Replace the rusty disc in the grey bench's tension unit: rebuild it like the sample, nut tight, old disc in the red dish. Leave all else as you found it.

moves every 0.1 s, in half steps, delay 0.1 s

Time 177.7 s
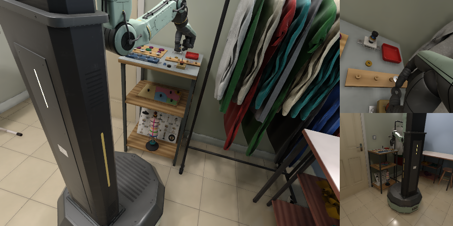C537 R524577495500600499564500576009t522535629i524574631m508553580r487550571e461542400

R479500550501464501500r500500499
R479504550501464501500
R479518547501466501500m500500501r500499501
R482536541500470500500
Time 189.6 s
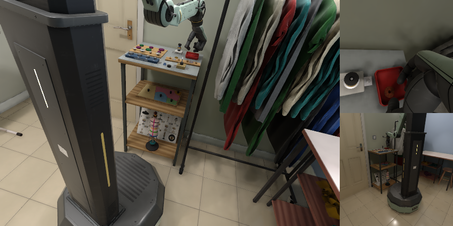C537 R544586531476596484578529556021t522529629i523584631m508552589r487548579e491526447

R498496470510468496500
R497500469510466496500
R497500469510466496500
R497500469508466494500
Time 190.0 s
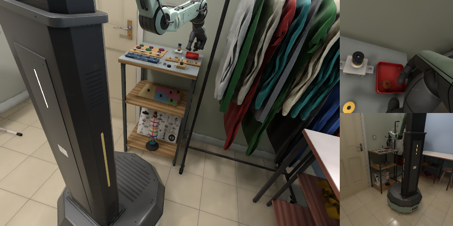C537 R543585524484598486562521576021t522529629i523584631m508552589r487548580e488532438

R498500470508466494500
R498500470510466496500
R497502469510466496500
R497502469510466496500
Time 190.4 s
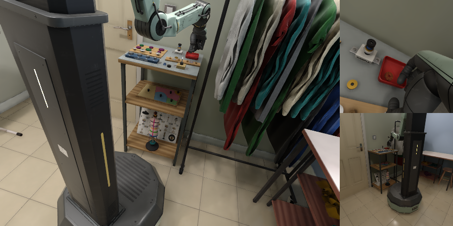C537 R543585518492599490540512591021t522529629i523584631m508552589r487548580e486535430

R500500469510466496500
R498500467508466494500
R498502470508468494500
R498514473507472496500
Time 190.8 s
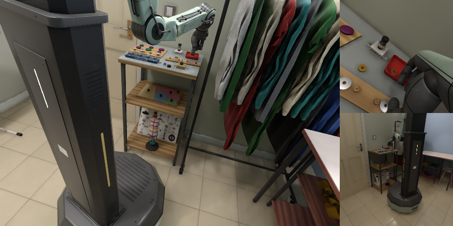C537 R543585511498600497515504599021t522529629i523584631m508552589r487548580e484537423

R500524480506480497500
R500526489503490500500
R500522497
R500512500
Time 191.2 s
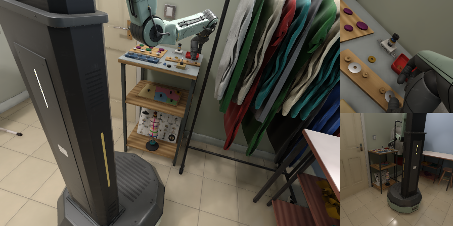C537 R543589508500600500502500600021t522529629i523584631m508552589r487548580e483538420

hold
hold
R500506500
R500512500500498500500
R500514500
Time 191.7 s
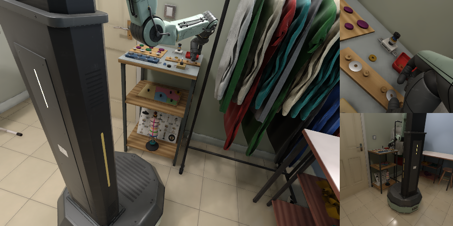C537 R543591508500600500503500600021t522529629i523584631m508552589r487548580e484538420

R500516500
R500516500
R501512499
hold
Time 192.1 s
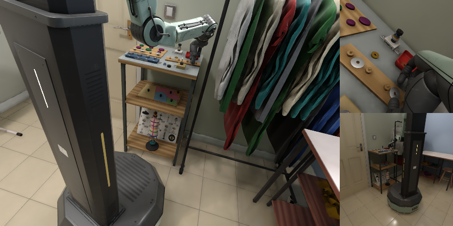C537 R543595508500600500502500600021t522529629i523584631m508552589r487548580e484538420

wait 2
Rt500502499i500499499
R500502500t500504499i500496499m500500499r500500498
Rt500503500i500497500m499500500r499500500
Rt500504500i500496500r500500501
